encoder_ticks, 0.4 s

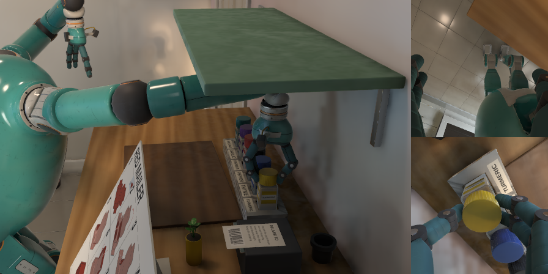R joints 73 109 -51 60 -74 97 36, 392 -688 118, 0 1 -100, -49 87 1, 33, tips 0 -24 145, 12 26 146, -12 26 146. L joints 107 74 -34 130 -54 114 1, 321 197 195, 0 1 -100, 0 -100 -1, 126, tips 0 75 145, 12 -74 147, -12 -74 147. Torso joints 403. Base. Camera -289 -1340 617, 56 73 -40, 80 -61 0
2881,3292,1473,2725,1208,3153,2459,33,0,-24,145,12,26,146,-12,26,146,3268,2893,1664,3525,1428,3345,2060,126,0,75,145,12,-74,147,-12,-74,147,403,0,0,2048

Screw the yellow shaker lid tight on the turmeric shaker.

2862,3294,1488,2723,1215,3155,3033,18,0,8,129,12,-1,137,-12,-1,137,3267,2893,1665,3525,1428,3344,2060,126,0,75,145,12,-74,147,-12,-74,147,403,0,0,2048
